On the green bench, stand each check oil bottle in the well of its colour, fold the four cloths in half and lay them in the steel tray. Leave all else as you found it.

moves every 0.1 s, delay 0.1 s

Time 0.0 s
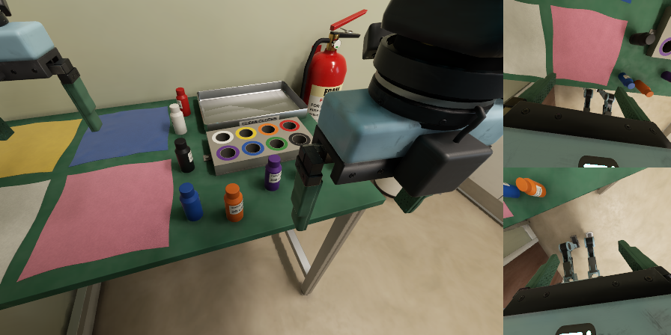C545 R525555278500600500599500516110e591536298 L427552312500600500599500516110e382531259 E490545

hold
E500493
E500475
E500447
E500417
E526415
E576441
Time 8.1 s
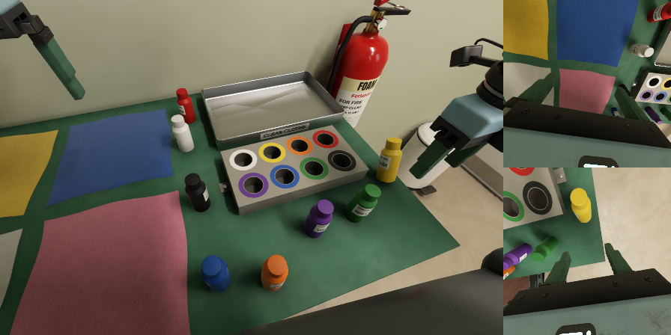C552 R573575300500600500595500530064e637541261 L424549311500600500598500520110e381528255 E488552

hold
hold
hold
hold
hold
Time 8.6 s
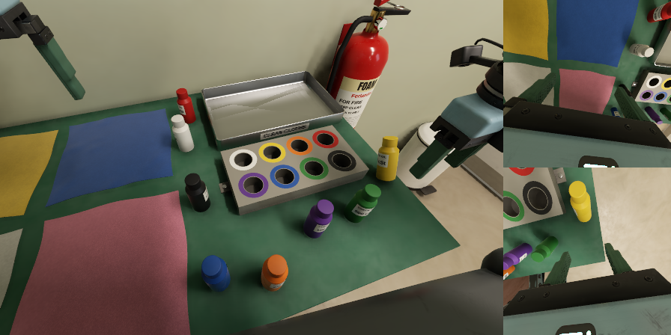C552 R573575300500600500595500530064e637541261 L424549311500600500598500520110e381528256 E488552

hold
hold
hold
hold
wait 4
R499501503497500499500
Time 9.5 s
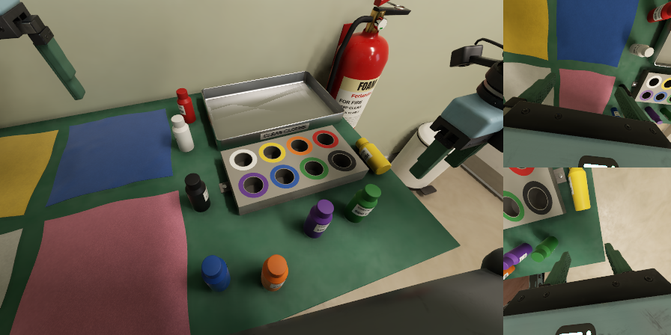C552 R573575300500600500595500530064e637541261 L424549311500600500598500520110e381528256 E488552

R498503507494500498497
R497506512491501498500
R496508516489501497500
R495509519487501496500e480499529
R495509520486500496497e478499529
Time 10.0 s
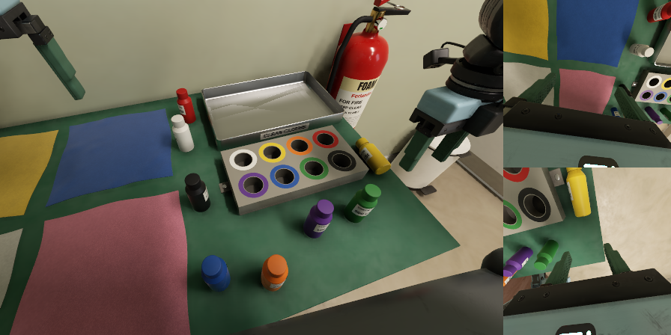C552 R571579307505598482596501529061e630541273 L424549311500600500598500520110e381528256 E488552

R495509521485501496500e477499528
R495509521485501496500e474496528
R495508521485501495500e472492527
R494508521485501495496e470490526
R494509521485501496500e467488526
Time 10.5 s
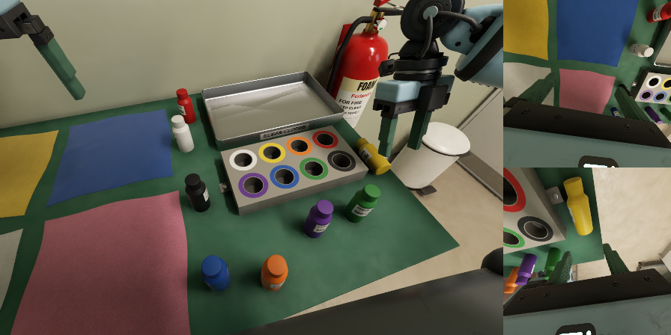C552 R568584318512588455596501527054e616539288 L424550311500600500598500520110e381528256 E488552

R494509521485500496500e463483525
R494507520486500496500e460481523 Le500499499
R495506518488501496500e459483519
R497505514491501497500e464487515
R498502511495500498500e473489509
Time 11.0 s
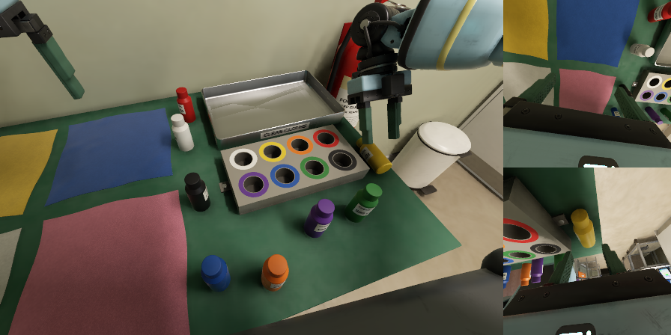C552 R566587328517572433597500525054e595530299 L424549311500600500598500520110e381527255 E488552

R499502506497500499500e482494506
R499501503e491497503
R499500502499500500500e495499501
Re497500501
hold
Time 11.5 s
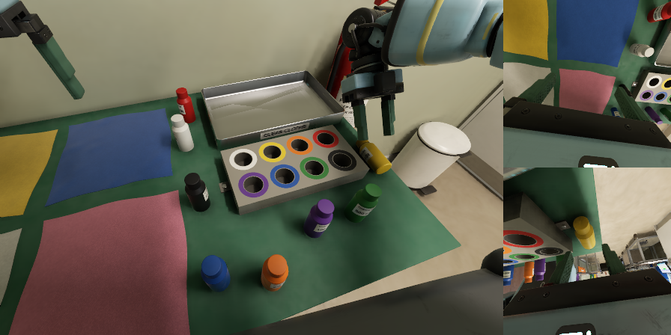C552 R565587330517570431597500525054e590528301 L424549311500600500598500520110e381527255 E488552

hold
hold
R500505499
R501509498500500500497
R502514497
R502517496501500499500
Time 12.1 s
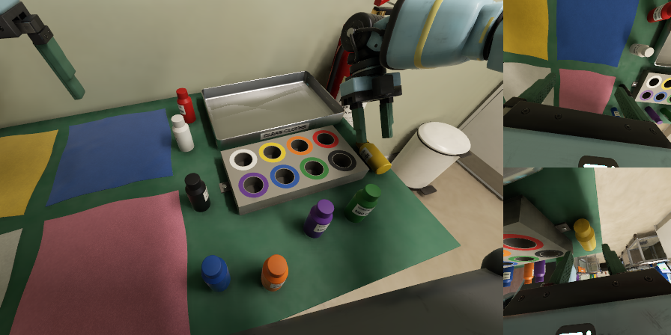C552 R566590329518571431597500525051e590530301 L424549311500600500598500520110e381527255 E488552

R501519495501499499500
R501518496
R501515497
R501511497
R501506498
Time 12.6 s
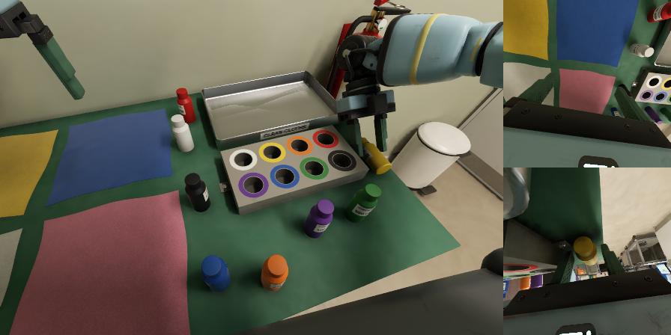C552 R566599327519571432597499526051e592533301 L424549311500600500598500520110e381527255 E488552

R500503500
hold
hold
R500501500500500501473
R499501501
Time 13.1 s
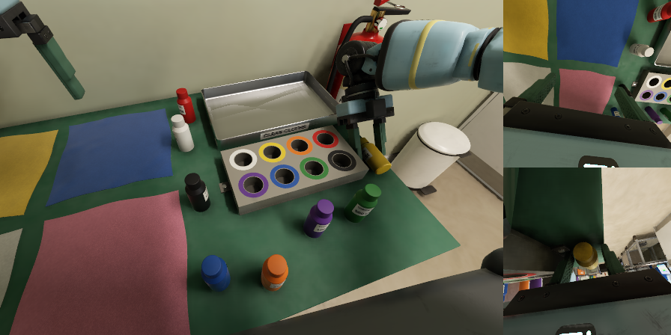C552 R567600327519571432597500526044e592534301 L424549311500600500598500520110e381527255 E488552

hold
hold
hold
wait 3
R500493499
R500484499e501489498 Le500500500
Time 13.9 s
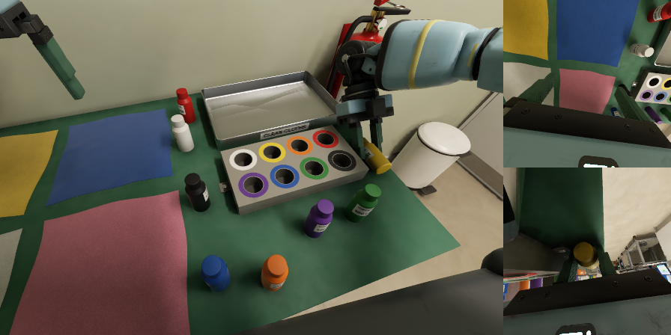C552 R566599327518571432597500526035e592533301 L424549311500600500598500520110e381527255 E488552

R499473500
R496468500500499500500
R493472500504497502500
R489480501508495505500
R487486502511493506500
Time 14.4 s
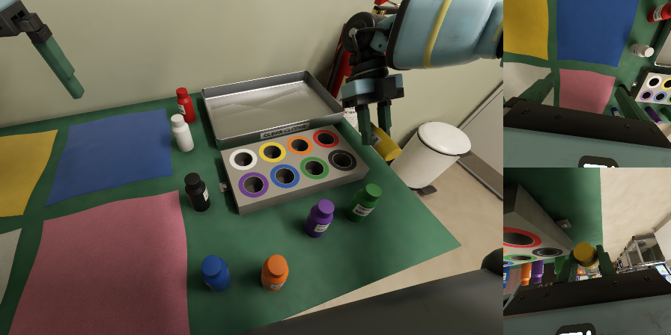C552 R564586327519574436596501529035e594524298 L424549311500600500598500520110e381527255 E488552

R485489502513493506500
R483490502513493507500e508485492
R483490502513493507500
R482490502513493507500
R482490503513493507500e511499494
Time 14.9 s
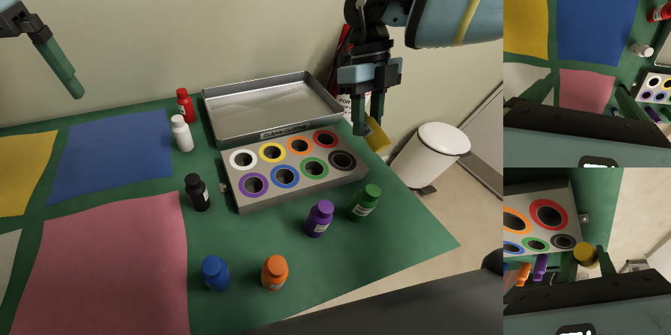C552 R555581328516589458590504542035e598518294 L424549311500600500598500520110e381527255 E488552

R483490503513493507500
R483490502513493507500
R482489502513493507500
R481489502512493507500
R482491502512493506500e507503497
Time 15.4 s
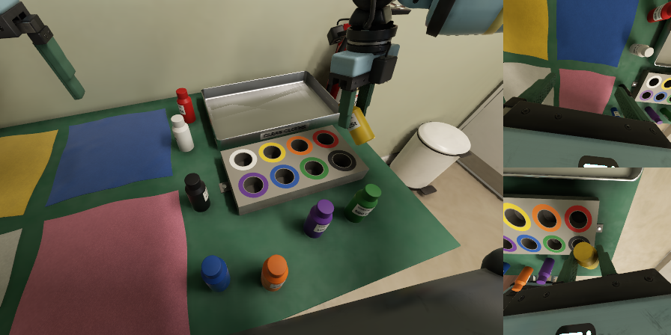C552 R546575330508598483583503555035e603516291 L424549311500600500598500520110e381527255 E488552

R482492502513493507500e509506497
R482495501512493508500e510508497
R482497500510492510500e510511498
R482499499509492511500e511511497
R482500499509492511500
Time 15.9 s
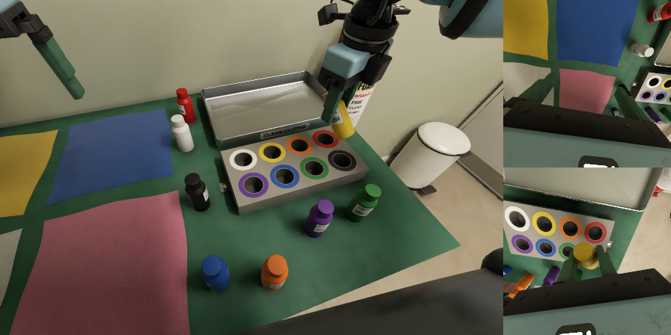C552 R535572330491599506573503568035e608521290 L424549311500600500598500520110e381527255 E488552

R481501498509492511500
R481502498508492512500
R482502498508492512500
R482502498508493512500
R481501498509493512500
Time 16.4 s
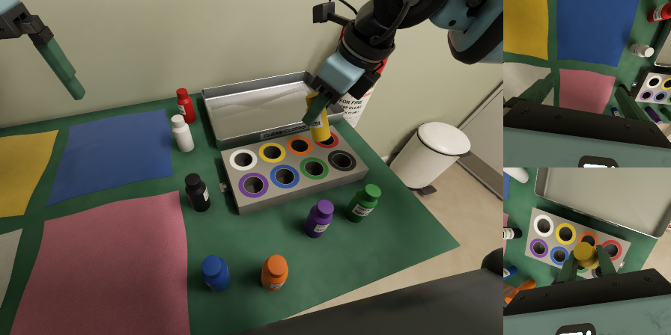C552 R525573329471594517562505578035e613526288 L424549311500600500598500520110e381527255 E488552

R482501497509492511500
R482501497509492511500
R482502497508492512500
R482501497508492512500
R482501497508492511500e506508497
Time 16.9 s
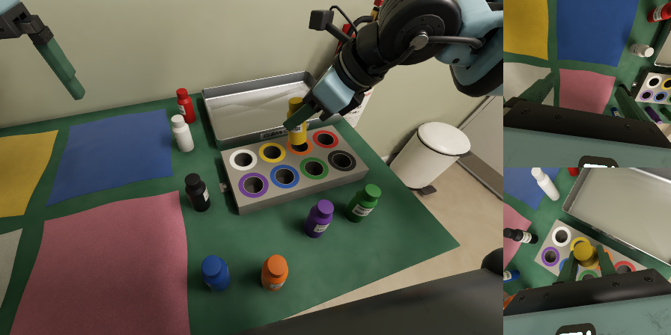C552 R515574327448582525549504587035e617532286 L424549311500600500598500520110e381527255 E488552

R484503497508493510500
R488506498507494509500
R493511499
R497515499501499502500
R499513499
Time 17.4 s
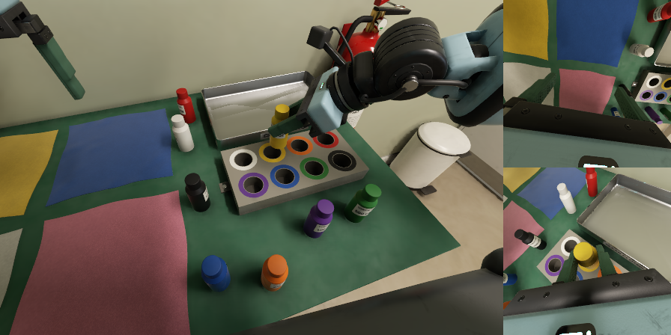C552 R509578326434570527539501592035e618536286 L424549311500600500598500520110e381527255 E488552

R500507500
R500503500
hold
hold
hold
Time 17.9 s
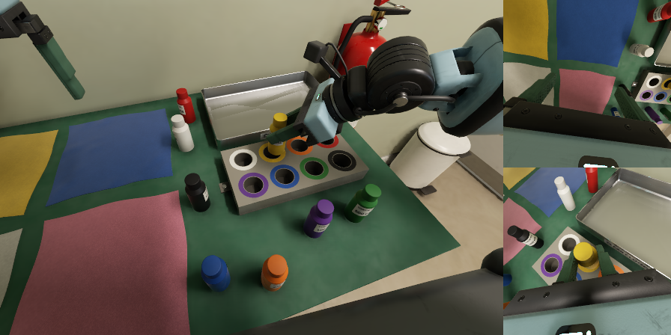C552 R509580326434570527540501592035e618537286 L424549311500600500598500520110e381527255 E488552

R496501499
R493503497
hold
R498501499
hold
hold
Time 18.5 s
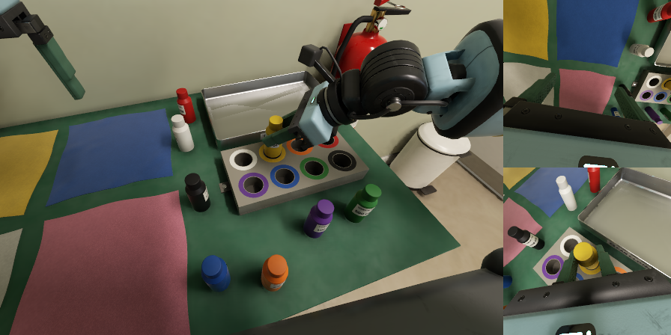C552 R506581325434570527539501592035e617538287 L424549311500600500598500520110e381527255 E488552

hold
R500502500
R501505500
R500506500
R500506500
R500504500
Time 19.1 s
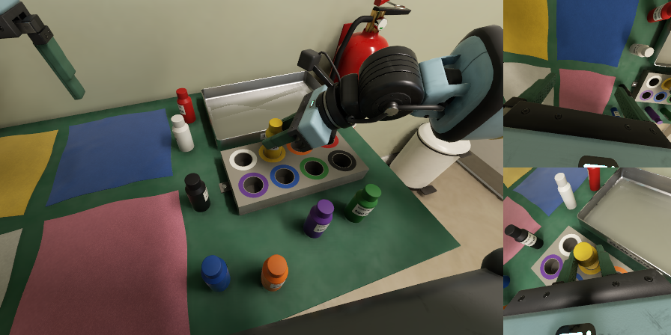C552 R506583325434570527539501592035e617539287 L424549311500600500598500520110e381527255 E488552

hold
hold
R500503500
R500506500
R500508500
R500508500
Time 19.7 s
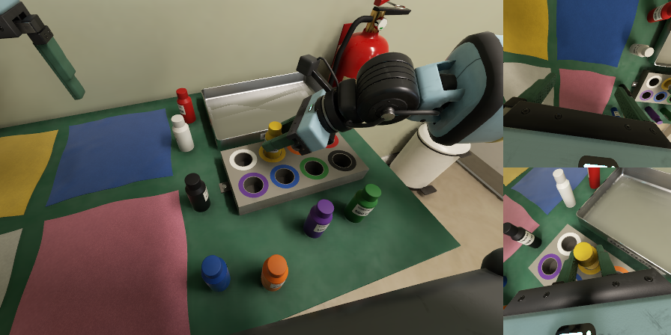C552 R507585325434570527539501592035e617540287 L424549311500600500598500520110e381527255 E488552

R500508500
R500507500
R500504500
R500502500
hold
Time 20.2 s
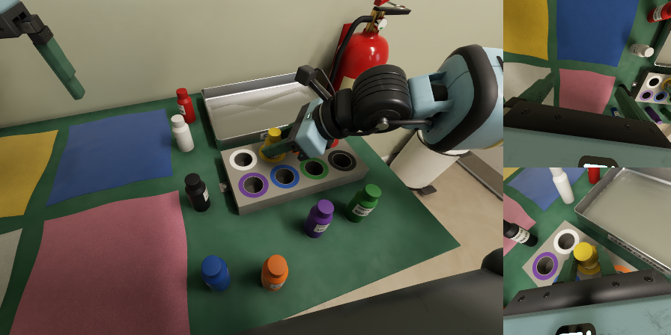C552 R506589325434570527539501592035e617541287 L424549311500600500598500520110e381527255 E488552

hold
R500501500500500499523
hold
R500500500500500500500
hold
hold
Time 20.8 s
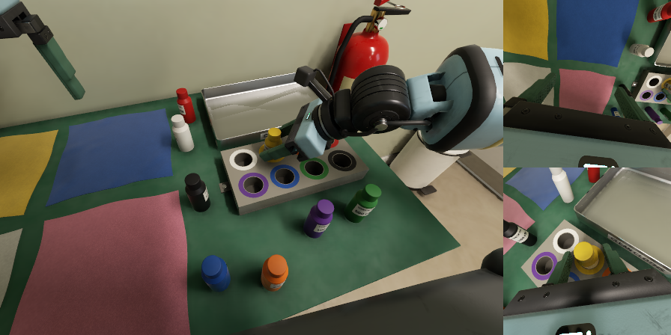C552 R507589325435571527540501592058e616541287 L424549311500600500598500520110e381527255 E488552

hold
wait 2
R501492499e501492499
R502483499
R503472499
R502464499500500500503
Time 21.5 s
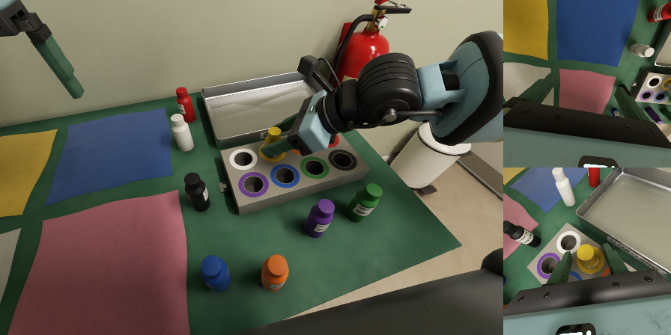C552 R508579325435570528540501592058e617537286 L424548310500600500598500520110e381527255 E488552

R498459500
R493460501499501499500
R485472504496506495500e478477513
R477486506493510492500e464473520
R470496509492511491500
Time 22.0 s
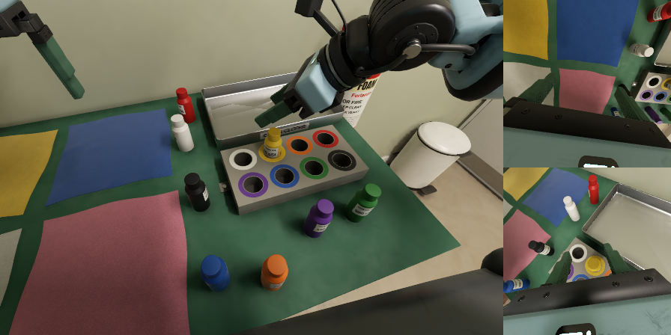C552 R502566326442576529547503588061e609527291 L424549311500600500598500520110e381527255 E488552

R467501509491512490500
R466501509492512490500
R465501509492512490500
R466501509492512491500
R466501510492512491500
